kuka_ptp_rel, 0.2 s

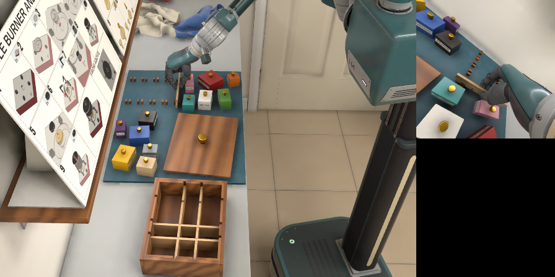R joints 66 79 -95 106 33 -41 71, 509 -380 49, 6 -2 -100, 98 -21 6, 0, tips 16 38 124, 25 54 126, 8 54 125, -9 40 59, -20 36 58. Torso joints 743. Base. Camera 647 894 1043, -13 -70 -70, -98 19 0

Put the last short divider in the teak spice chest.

PTP_REL {A1 0.51, A2 0.34, A3 0.25, A4 0.41, A5 0.91, A6 -0.44, A7 -0.85}
GRIP(0.0)
